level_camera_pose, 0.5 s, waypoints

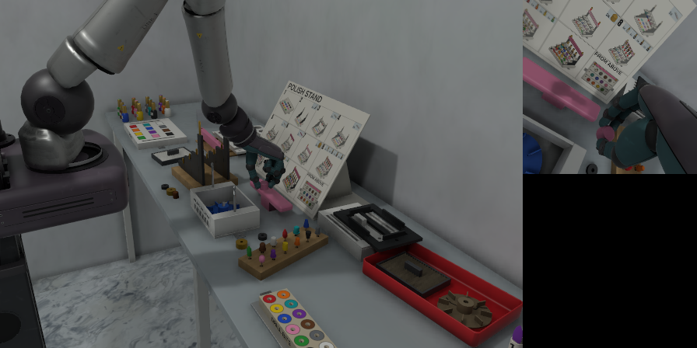R 11 478 1037, 1 100 0, 90 -1 43, 14, tips 15 31 124, 24 59 125, 7 60 125, -10 42 56, -22 42 51. Base. Camera 599, 0 40 92, 100 -1 0
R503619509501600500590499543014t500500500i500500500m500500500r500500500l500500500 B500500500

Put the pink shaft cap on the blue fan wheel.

R479621519501600500590499543000t502515495i499493498m500494498l501500500
